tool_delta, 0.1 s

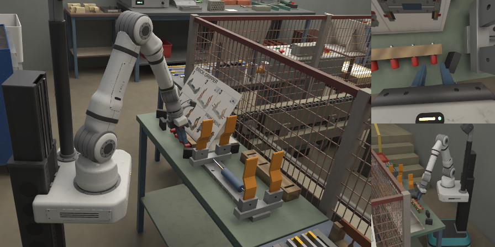R 56 775 1332, 32 95 -1, 44 -16 -88, 32. Base. Camera 1657, 4 46 89, 100 -9 0

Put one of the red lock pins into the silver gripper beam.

R505502511499499500500 B500500500
